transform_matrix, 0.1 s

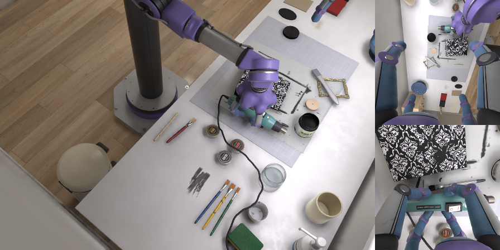R 718 1 51, -2 12 -99, 87 -49 -8, 52, tips 0 -36 177, 37 -4 177, -6 35 176, -35 6 175. L 792 199 468, 4 -1 -100, -43 -90 -1, 195, tips 0 110 179, 110 0 179, 0 -110 179, -110 0 179. Camera 1038 -593 1059, -36 32 -88, 62 78 3
right matrix: 0.496 0.868 -0.024 0.718 0.864 -0.490 0.117 0.001 0.090 -0.078 -0.993 0.051; gripper: 0.052; thumb: 0.000 -0.036 0.177; index: 0.037 -0.004 0.177; middle: -0.006 0.035 0.176; ring: -0.035 0.006 0.175
left matrix: 0.902 -0.429 0.040 0.792 -0.429 -0.903 -0.008 0.199 0.040 -0.010 -0.999 0.468; gripper: 0.195; thumb: 0.000 0.110 0.179; index: 0.110 0.000 0.179; middle: 0.000 -0.110 0.179; ring: -0.110 0.000 0.179

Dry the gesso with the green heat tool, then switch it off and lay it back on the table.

right matrix: 0.493 0.870 -0.015 0.717 0.865 -0.488 0.119 0.003 0.096 -0.072 -0.993 0.041; gripper: 0.037; thumb: -0.002 -0.017 0.167; index: 0.011 0.016 0.163; middle: 0.016 0.014 0.165; ring: -0.013 -0.016 0.164
left matrix: 0.902 -0.429 0.040 0.792 -0.429 -0.903 -0.008 0.198 0.040 -0.010 -0.999 0.468
